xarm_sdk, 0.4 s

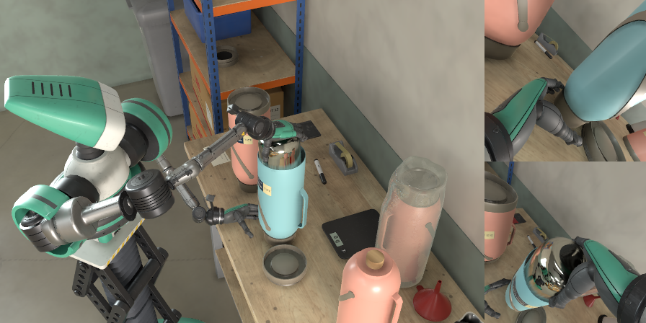R 409 348 1325, 3 15 -99, 40 91 15, 96, tips 15 -15 121, 22 118 116, 3 115 120, -12 112 119, -28 110 98. L 338 342 952, 97 -17 -19, -17 -98 2, 96, tips 15 16 121, 21 -110 122, 4 -110 123, -12 -111 120, -28 -107 100. Camera 890 -788 2393, -35 65 -67, 90 44 -4
right.set_servo_cartesian([409.0, 348.0, 1324.6, 171.5, -1.6, 156.6])
right.set_gripper_position(850)
right.move_thumb(14.6, -15.1, 120.7)
right.move_index(22.2, 117.6, 115.8)
right.move_middle(3.0, 114.7, 120.0)
right.move_ring(-12.3, 112.2, 118.8)
right.move_little(-27.9, 109.6, 98.3)
left.set_servo_cartesian([338.2, 342.0, 951.9, 175.0, -79.3, -5.1])
left.set_gripper_position(850)
left.move_thumb(14.7, 16.1, 121.3)
left.move_index(21.2, -109.7, 122.0)
left.move_middle(4.2, -110.0, 123.3)
left.move_ring(-12.2, -110.9, 119.8)
left.move_little(-28.0, -107.2, 100.4)

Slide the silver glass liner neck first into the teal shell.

right.set_servo_cartesian([409.6, 348.9, 1301.4, 171.5, -1.7, 156.6])
right.move_thumb(15.8, 19.7, 124.7)
right.move_index(19.8, 98.7, 121.9)
right.move_middle(4.2, 103.4, 122.0)
right.move_ring(-12.3, 112.2, 119.0)
right.move_little(-27.8, 110.1, 97.8)
left.set_servo_cartesian([337.7, 341.6, 952.1, 175.2, -79.3, -5.4])
left.move_thumb(14.9, 16.2, 121.3)
left.move_index(21.3, -109.5, 122.3)
left.move_middle(4.2, -110.8, 123.6)
left.move_ring(-12.1, -110.4, 120.0)
left.move_little(-28.3, -108.5, 99.4)
